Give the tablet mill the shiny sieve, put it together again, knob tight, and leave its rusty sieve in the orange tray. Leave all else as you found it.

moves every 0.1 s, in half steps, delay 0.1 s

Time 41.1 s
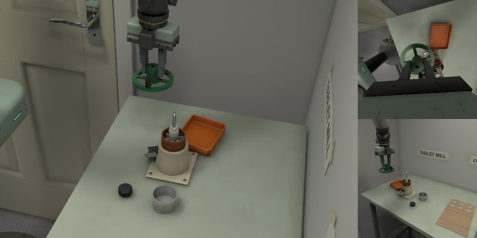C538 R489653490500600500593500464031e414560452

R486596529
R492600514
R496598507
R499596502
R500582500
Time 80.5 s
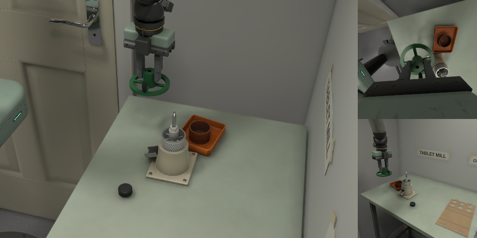C538 R489655491500600500593500464031e416561451

R541470417
R542488411500498500500
R543498414
R536508426
R528518443
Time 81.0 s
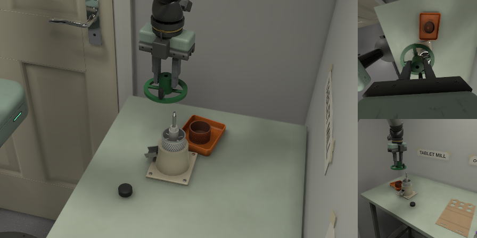C538 R499647469500600500594500466031e416564443

R515522465
R506522485
R502514497
hold
hold
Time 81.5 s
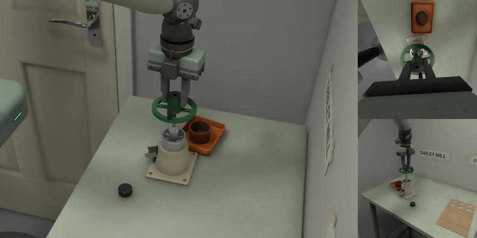C538 R503652460500600500594500466031e419567439

hold
R500502500
R500506500
R500510500
R499510502
R500510500
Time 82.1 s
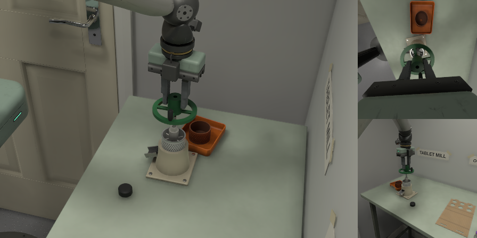C538 R504653460500600500594500466031e420568439

R500510500
R500512500
R500512500
R500510500
R498510499
